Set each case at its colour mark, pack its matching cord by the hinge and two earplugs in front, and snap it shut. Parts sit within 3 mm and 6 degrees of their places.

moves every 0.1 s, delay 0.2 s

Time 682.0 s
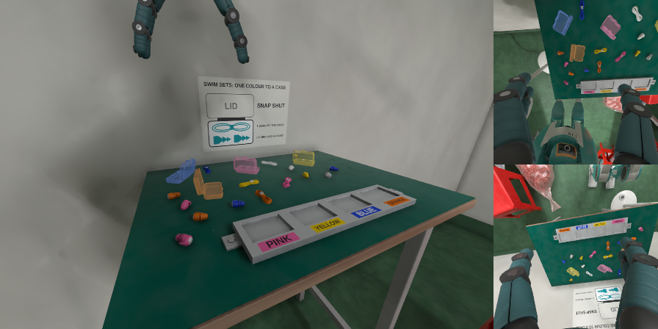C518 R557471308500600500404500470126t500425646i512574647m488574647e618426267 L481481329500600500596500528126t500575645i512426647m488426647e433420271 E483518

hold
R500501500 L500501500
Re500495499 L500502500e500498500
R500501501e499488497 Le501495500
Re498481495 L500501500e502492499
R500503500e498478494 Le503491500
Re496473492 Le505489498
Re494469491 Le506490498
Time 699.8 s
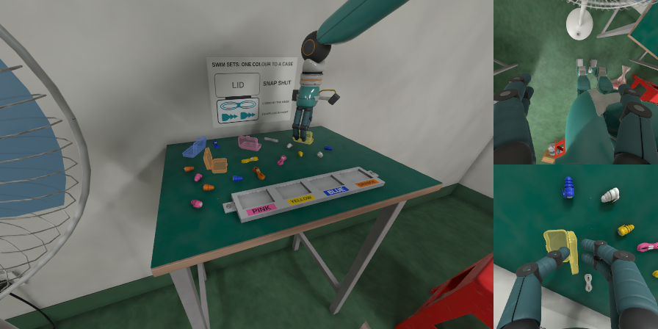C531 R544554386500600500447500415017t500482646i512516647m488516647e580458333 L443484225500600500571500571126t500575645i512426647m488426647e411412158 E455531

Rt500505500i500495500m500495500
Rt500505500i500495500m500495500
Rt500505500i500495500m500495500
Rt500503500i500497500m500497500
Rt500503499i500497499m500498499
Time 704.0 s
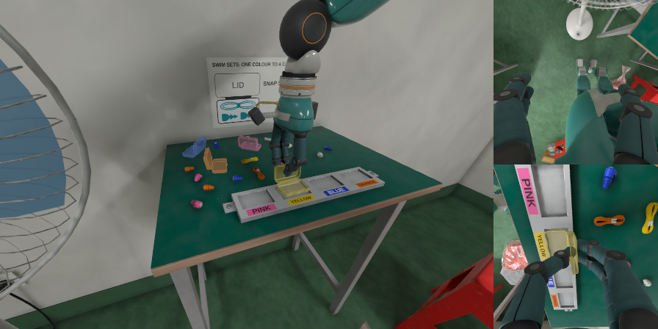C531 R520552331500600499468500595000t500492645i512507647m488507647e582451331 L443484225500600500571500571126t500575645i512426647m488426647e411412158 E455531

R500500500
hold
Rt500506497i500495498m500495498
Rt500502499i500498499m500498499
Rt500499500i500501500m500501500
Rt500498500i500502500m500502500
Rt500497500i500504500m500504500
Rt500496500i500504500m500505500
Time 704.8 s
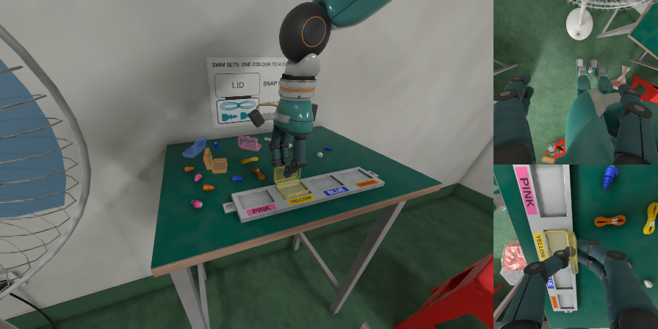C531 R520552331499600499468500595000t500491646i512508647m488508647e582452331 L443484225500600500571500571126t500575645i512426647m488426647e411412158 E455531

Rt500489500i500511500m500511500
Ri500510500
Rm500507500
hold
hold
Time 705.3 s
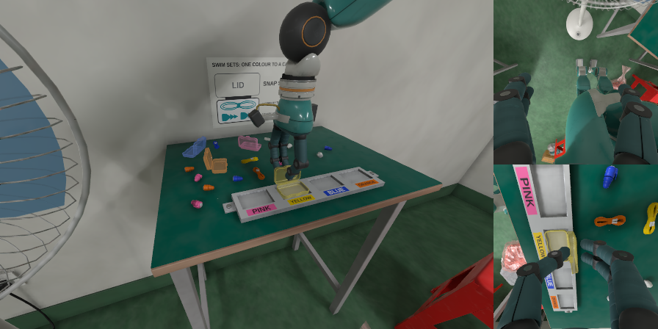C531 R520552331499600499468500595019t500481646i512517647m488517647e582452331 L443484225500600500571500571126t500575645i512426647m488426647e411412158 E455531

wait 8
R500496500
R500492500
R500487500
R499482501
R497473502500498500500
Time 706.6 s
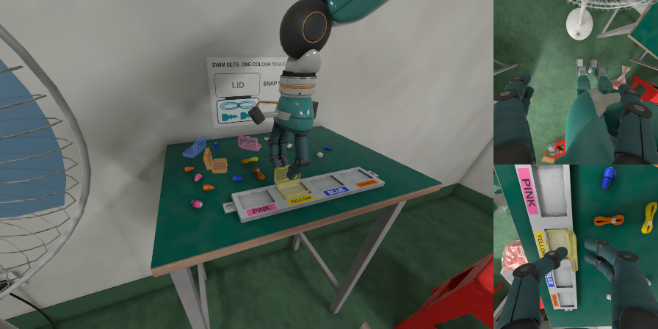C531 R520550331499600500468500595024t500479646i512520647m488520647e583451331 L443484225500600500571500571126t500575645i512426647m488426647e411412158 E455531

R491468503500493500500
R476474509500480500500e484491504
R460485516500468500500
R451495519500462500500
R450500519500461500500
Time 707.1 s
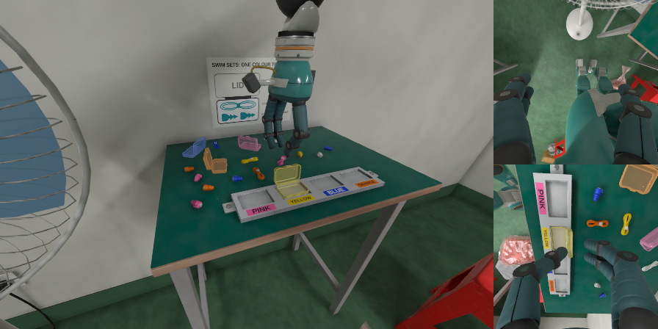C531 R515537333499600500454500589025t500479646i512520647m488520647e582447330 L443484225500600500571500571126t500575645i512426647m488426647e411412159 E455531

R452503519500460500500
R452504518501460500500
R452507518501460500500e452512505
R453511517500462500500e453513502
R464516514500470500500
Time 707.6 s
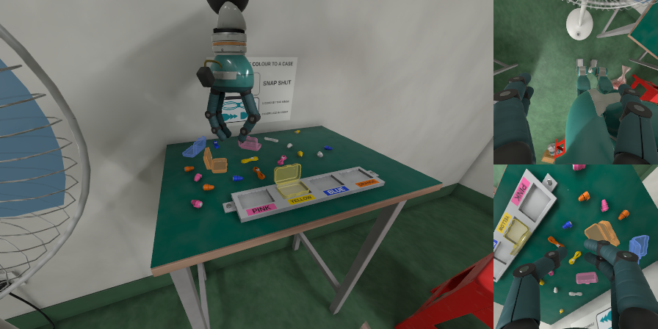C531 R489536343500600499407500537025t500479646i512520647m488520647e558450336 L443484225500600500571500571126t500575645i512426647m488426647e411412158 E455531

R477519509501480501500
R490513505501490501500
R497504502
hold
hold
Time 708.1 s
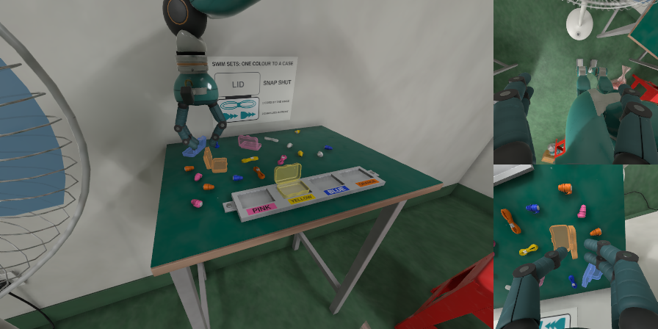C531 R473544349500600499400500491025t500479646i512520647m488520647e541457337 L443484225500600500571500571126t500575645i512426647m488426647e411412158 E455531

R502508499
R503516499
R503521499
R501519500
R500515500
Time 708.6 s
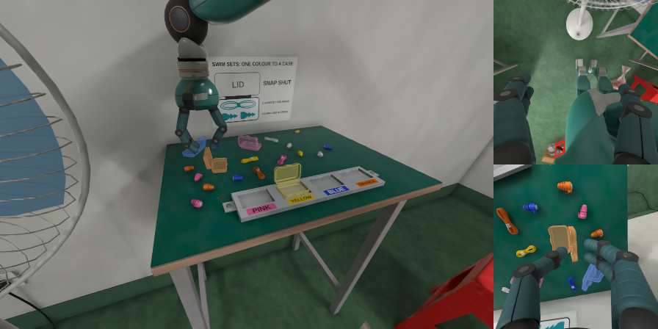C531 R473547349500600500400500490025t500479646i512520647m488520647e540459337 L443484225500600500571500571126t500575645i512426647m488426647e411412158 E455531

R499509500
R500505500
hold
hold
hold
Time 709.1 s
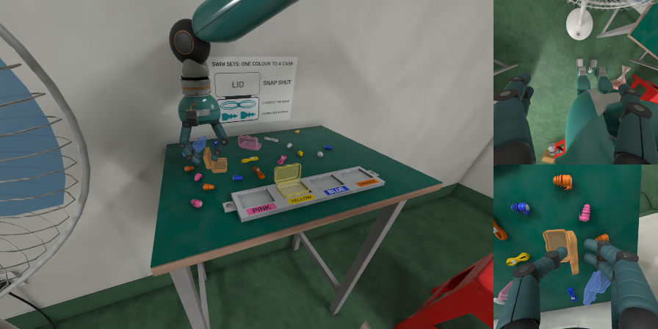C531 R473553349500600500400500490025t500479646i512520647m488520647e539463337 L443484225500600500571500571126t500575645i512426647m488426647e411412158 E455531

Rt500505500i500495500m500495500
hold
Rt500505500i500495500m500495500
Rt500505500i500495500m500495500
Rt500505500i500495500m500495500
Rt500505500i500495500m500495500
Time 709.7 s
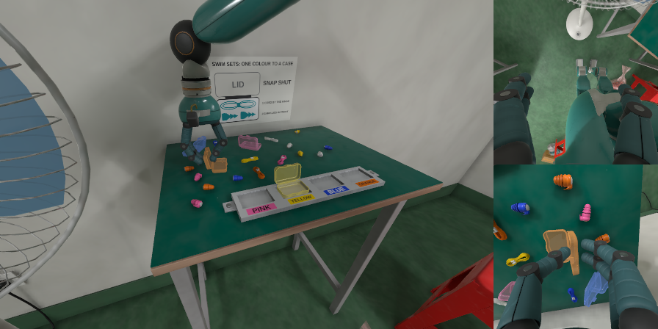C531 R473554349500600500400500491014t500484646i512516647m488515647e539463337 L443484225500600500571500571126t500575645i512426647m488426647e410412158 E455531

Rt500505500i500494500m500495500
Rt500505500i500494500m500495500
Rt500505500i500494500m500495500
Rt500501499i500498499m500499499
Rt500504498i500497498m500497498
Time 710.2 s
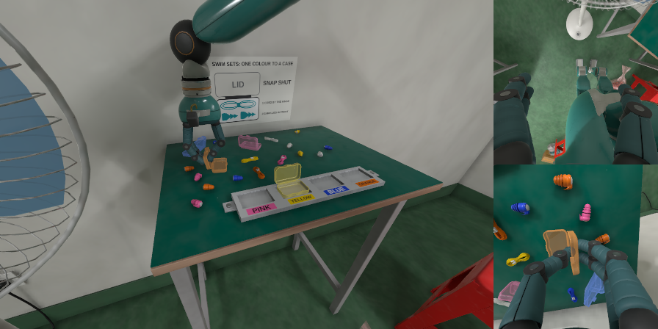C531 R473554349500600500400500491000t500491646i512508647m488509647e539463337 L443484225500600500571500571126t500575645i512426647m488426647e410412158 E455531

Rt500507496i500495497m500495497
Rt500508496i500494497m500494497
hold
Rt500508497m500494498
hold
